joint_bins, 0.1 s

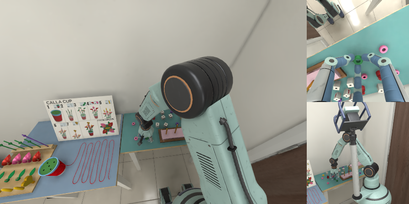R joints -28 29 118 -8 26 2, 364 202 854, 1 0 -100, 84 54 1, 22, tips 0 -18 147, 16 10 146, -17 10 146. Torso joints 272. Base. Camera 53 200 1523, 69 -9 -72, -13 -99 0

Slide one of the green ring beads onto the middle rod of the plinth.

139 118 131 135 135 105 13 128 128 128 128 128 128 128 128 128 128 128 128 128
